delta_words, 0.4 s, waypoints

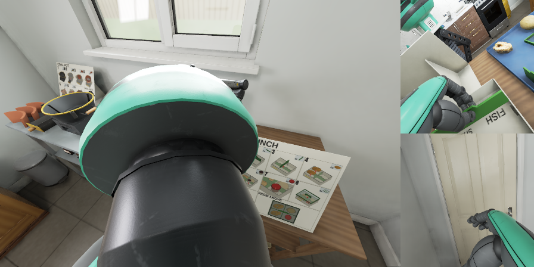R 489 84 -150, 57 60 56, 81 -30 -51, 96, tips 15 -12 123, 21 106 124, 4 106 125, -13 107 122, -28 104 102. L 128 471 528, -6 99 -9, 36 10 93, 0, tips 15 -40 125, 24 -55 125, 6 -55 125, -10 -42 56, -22 -42 51. Base. Head 79 44. Camera 1460, -1 70 72, 100 1 0

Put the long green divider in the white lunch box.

R right 0 L right 2 down 24 away 2 tipaway 1 ccw 1 tipright 1t501490497i499504499m500504498r500500501l500500500 B500500500
